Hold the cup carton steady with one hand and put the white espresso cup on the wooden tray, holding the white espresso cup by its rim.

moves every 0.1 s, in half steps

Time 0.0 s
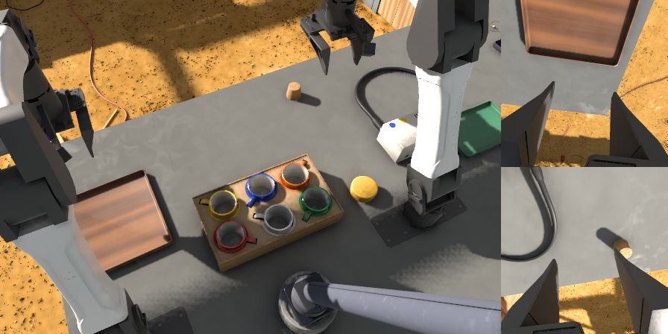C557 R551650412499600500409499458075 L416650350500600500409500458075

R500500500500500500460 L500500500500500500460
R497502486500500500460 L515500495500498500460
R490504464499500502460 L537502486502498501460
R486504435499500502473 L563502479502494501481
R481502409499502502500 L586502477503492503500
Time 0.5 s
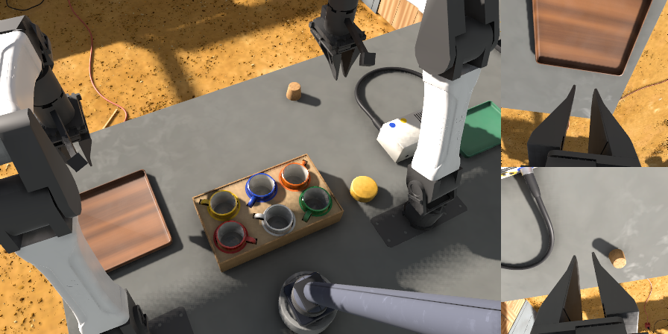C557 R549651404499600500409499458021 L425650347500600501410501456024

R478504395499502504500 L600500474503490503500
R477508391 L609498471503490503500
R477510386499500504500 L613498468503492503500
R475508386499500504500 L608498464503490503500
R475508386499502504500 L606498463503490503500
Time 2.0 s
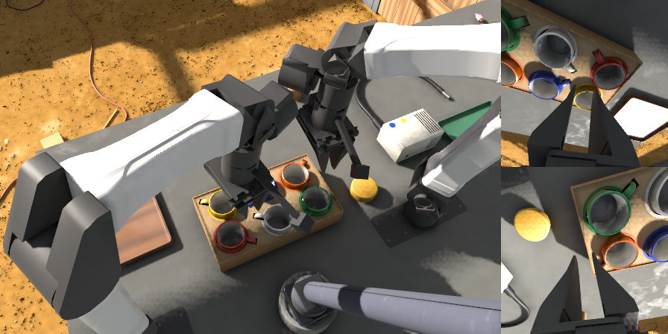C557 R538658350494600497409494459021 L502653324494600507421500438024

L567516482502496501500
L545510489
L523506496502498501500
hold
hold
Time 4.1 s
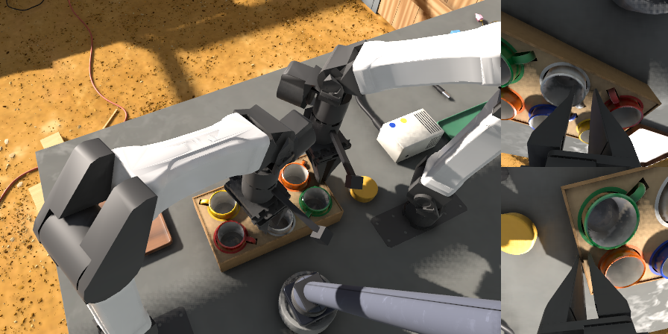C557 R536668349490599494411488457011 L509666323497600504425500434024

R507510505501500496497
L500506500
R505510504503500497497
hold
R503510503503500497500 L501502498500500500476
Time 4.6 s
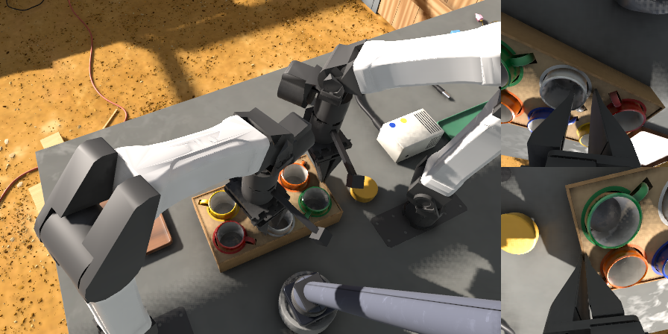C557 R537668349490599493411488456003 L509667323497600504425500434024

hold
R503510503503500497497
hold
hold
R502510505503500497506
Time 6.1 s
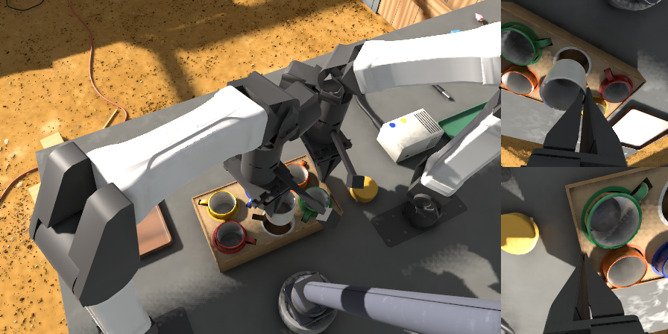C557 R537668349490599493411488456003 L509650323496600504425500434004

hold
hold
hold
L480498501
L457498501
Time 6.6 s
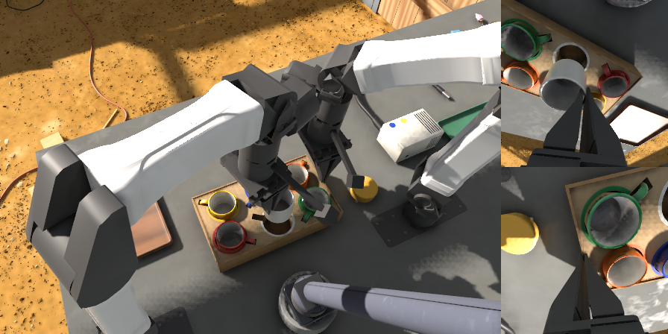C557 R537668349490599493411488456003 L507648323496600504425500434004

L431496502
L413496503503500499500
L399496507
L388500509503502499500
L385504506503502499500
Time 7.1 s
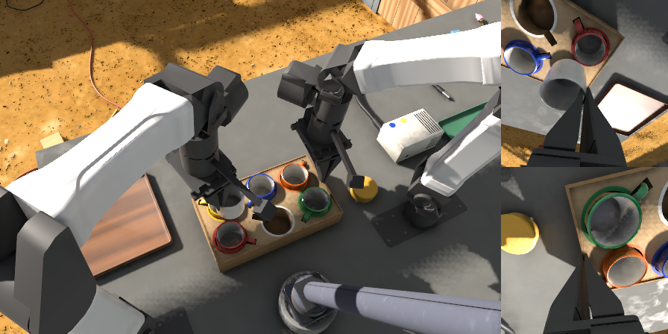C557 R537668349490599493411488456003 L484648325496600505425500434004

L383506503
L384504501503500499500
L388504502
L393506500503502499500
L393510500503502499500
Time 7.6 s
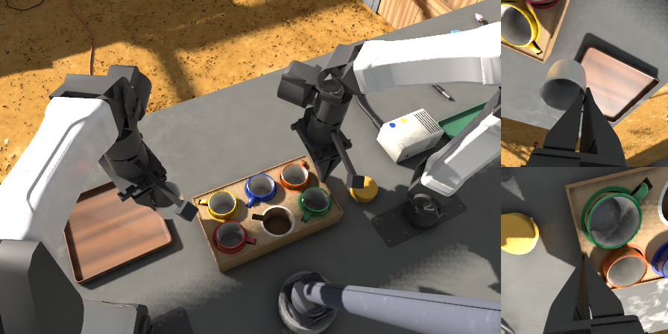C557 R537668349490599493411488456003 L457650325496600506425501434004

L392518504503502499500
L391526506
L395534505503502499500
L407538503
L425544501503500499500
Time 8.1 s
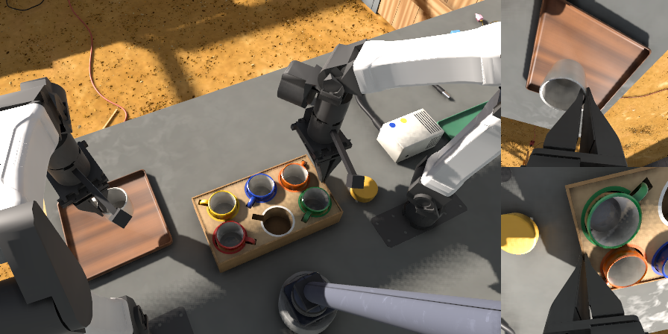C557 R537668349490599493411488456003 L433657326496600508425502434004

L442548500
L466548500
L487542499
L500534500
L502528501
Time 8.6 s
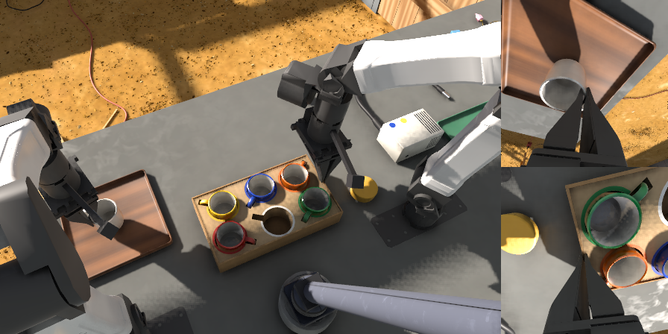C557 R537668349490599493411488456003 L427666326496600508425502434004

L501522503
L501518503
L501512503
hold
hold
R502508505503500497520 L501508503503502499532
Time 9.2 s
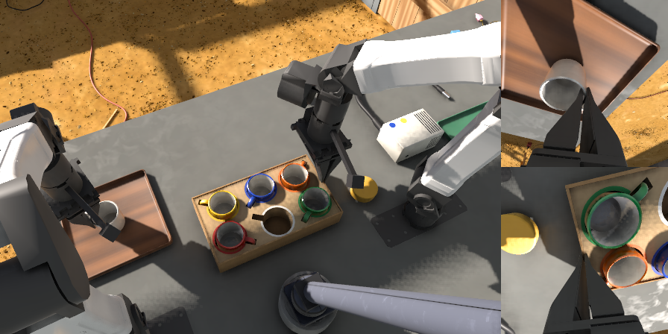C557 R537668349490599493411488456003 L427668326496600508425502434004

R502504505 L501504503
R500496504 L501496503
R495486502 L500486504
R499466504 L499466504
R507448505 L499444504
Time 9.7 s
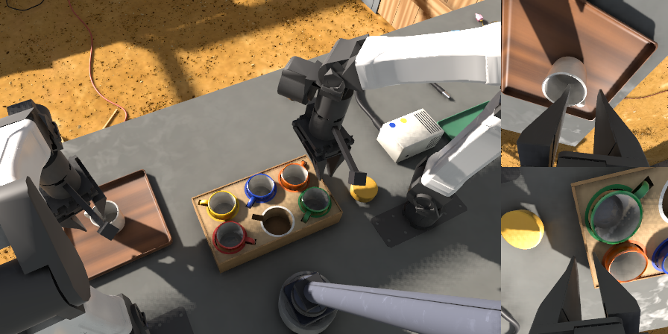C557 R538664350492600495411490456023 L427665326496600509425503434036

R524434511 L501426503
R539426517 L505416498
R542432518 L507420494
R536444513 L505434493
R523466507 L504458495
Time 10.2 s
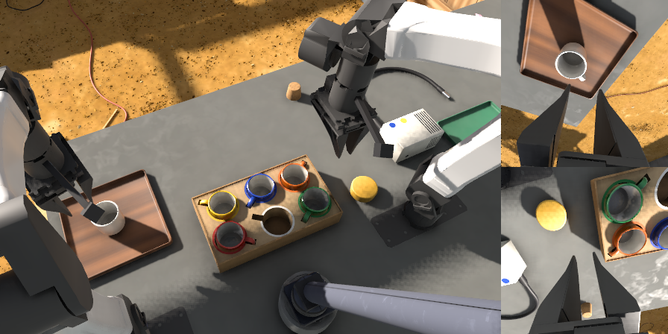C557 R545650354492600495410491456023 L427648326496599509425503434036

R510484502
L503494499
R501498498
hold
hold
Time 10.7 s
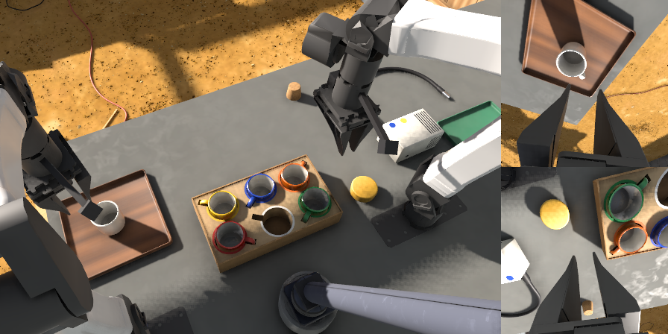C557 R546649354492600495410491457023 L427647325496600509425503434036

hold
hold
hold
hold
hold
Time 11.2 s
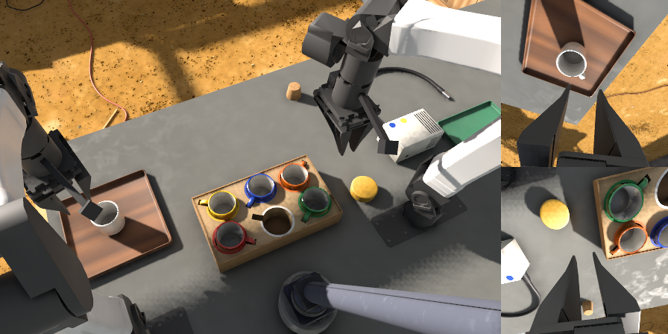C557 R546649354492600495410491457023 L427647325496600509425503434036

done
